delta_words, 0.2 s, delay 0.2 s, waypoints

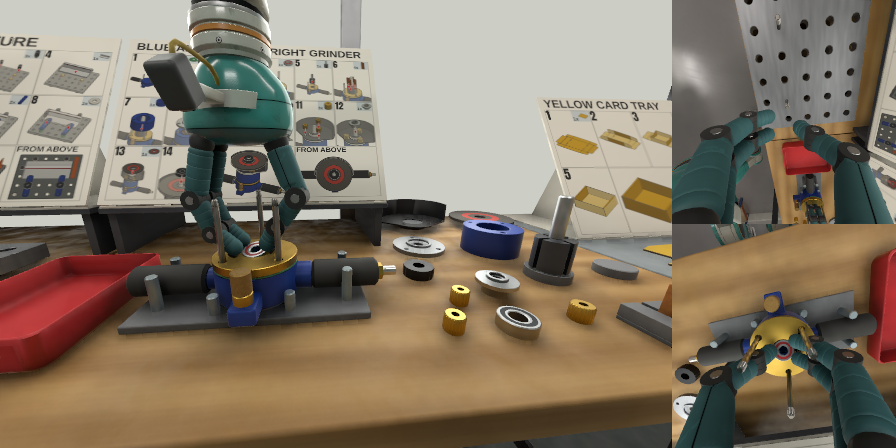R -82 77 223, 0 100 -1, -100 0 7, 13, tips 0 -16 144, 12 13 146, -12 15 146. L -479 -47 132, 0 100 0, 7 0 100, 19, tips 0 19 145, 12 -18 146, -12 -18 147. Base. Head -6 16. Camera 148, 0 27 96, 100 0 0

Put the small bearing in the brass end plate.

R near 1 tipaway 0 open 12t500495502i500510502m500504501 L up 1 tipaway 0 open 1t500501500i500499500m500500500 B500500500
